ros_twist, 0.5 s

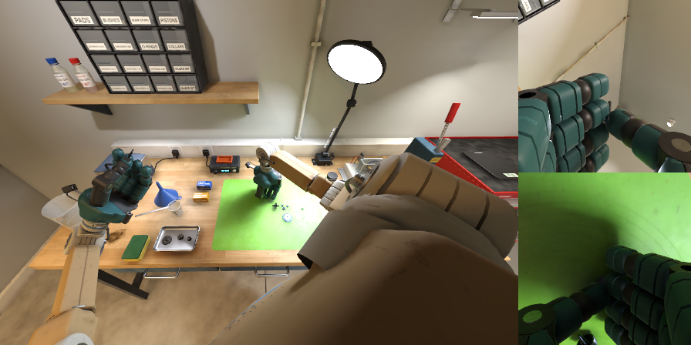R 439 -481 28, 0 3 -100, 17 -98 -3, 0, tips 0 -8 177, 43 11 182, 14 11 182, -14 11 182, -43 11 182. L 575 -65 410, -5 -74 67, -58 57 58, 0, tips 0 15 179, 43 -6 183, 14 -6 183, -14 -6 183, -43 -6 183. Camera 76 -63 731, 49 -51 -70, -72 -70 0

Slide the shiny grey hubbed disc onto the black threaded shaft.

right_twist: {linear: {x: 0.000, y: -0.002, z: 0.009}, angular: {x: -0.02, y: 0.00, z: 0.00}}
right_gripper: {position: 0.017}
right_thumb: {thumb_x: 0.000, thumb_y: -0.036, thumb_z: 0.007}
right_index: {index_x: 0.000, index_y: 0.021, index_z: 0.002}
right_middle: {middle_x: 0.000, middle_y: 0.021, middle_z: 0.002}
right_ring: {ring_x: 0.000, ring_y: 0.021, ring_z: 0.002}
right_little: {little_x: 0.000, little_y: 0.021, little_z: 0.002}
left_twist: {linear: {x: 0.000, y: 0.000, z: 0.000}, angular: {x: 0.00, y: 0.00, z: 0.00}}
left_gripper: {position: 0.000}
left_thumb: {thumb_x: 0.000, thumb_y: 0.000, thumb_z: 0.000}
left_index: {index_x: 0.000, index_y: 0.000, index_z: 0.000}
left_middle: {middle_x: 0.000, middle_y: 0.000, middle_z: 0.000}
left_ring: {ring_x: 0.000, ring_y: 0.000, ring_z: 0.000}
left_little: {little_x: 0.000, little_y: 0.000, little_z: 0.000}
